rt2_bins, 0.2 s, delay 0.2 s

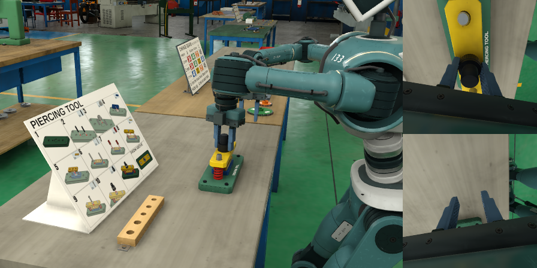R 378 -261 116, -1 0 -100, -100 -1 1, 40. L 417 -2 101, 0 0 -100, -94 33 0, 36. Base. Camera 205 1199 574, 22 -92 -34, -97 -24 3

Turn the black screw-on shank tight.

0 128 128 128 128 128 128 161 128 128 128 128 129 64 255 128 128 128
